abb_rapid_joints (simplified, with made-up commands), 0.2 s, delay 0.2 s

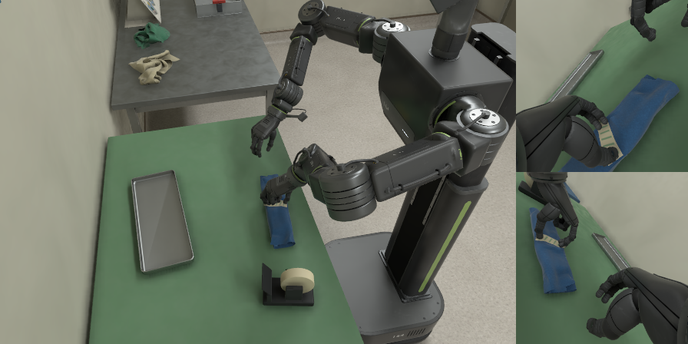R joints 82 68 -115 126 25 -33 61, 445 -187 67, 12 7 -99, 84 52 14, 31, tips 12 17 104, 20 61 105, 5 61 105, -8 34 55, -18 33 50. L joints 88 18 -123 114 31 -67 109, 439 -2 31, 0 0 -100, -98 21 0, 35, tips 13 -16 105, 20 -63 105, 5 -63 105, -8 -34 56, -18 -33 50. Torso joints 725. Base. Camera 621 750 912, -12 -70 -70, -98 18 -2
T_ROB_R: MoveAbsJ [82.4,67.9,-115.1,126.1,24.7,-33.5,61.0], v10, fine, tool0;
T_ROB_R: g_MoveTo 30.9;
T_ROB_R: Set_thumb [12.1,17.5,104.2];
T_ROB_R: Set_index [19.6,61.1,104.9];
T_ROB_R: Set_middle [5.2,61.0,105.1];
T_ROB_R: Set_ring [-8.4,34.1,55.1];
T_ROB_R: Set_little [-17.9,32.7,49.9];
T_ROB_L: MoveAbsJ [87.8,17.7,-123.2,114.2,31.2,-66.7,108.6], v10, fine, tool0;
T_ROB_L: g_MoveTo 34.7;
T_ROB_L: Set_thumb [12.5,-16.0,104.6];
T_ROB_L: Set_index [20.0,-63.4,105.0];
T_ROB_L: Set_middle [5.4,-63.2,104.7];
T_ROB_L: Set_ring [-8.4,-34.0,55.6];
T_ROB_L: Set_little [-18.2,-33.2,50.0];
Set_torso [725.0];
Set_base [0.0,0.0,0.0];

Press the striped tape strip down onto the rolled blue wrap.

T_ROB_R: Set_thumb [12.1,17.6,104.2];
T_ROB_R: Set_ring [-8.4,34.0,54.6];
T_ROB_R: Set_little [-17.6,32.8,50.4];
T_ROB_L: MoveAbsJ [88.5,18.2,-122.7,116.4,31.7,-68.2,108.8], v50, fine, tool0;
T_ROB_L: g_MoveTo 34.9;
T_ROB_L: Set_thumb [12.6,-15.4,104.8];
T_ROB_L: Set_index [20.2,-63.8,105.3];
T_ROB_L: Set_middle [5.4,-63.4,105.3];
T_ROB_L: Set_ring [-8.4,-34.0,56.3];
T_ROB_L: Set_little [-17.9,-33.6,50.0];
Set_base [-0.2,-0.2,0.0];
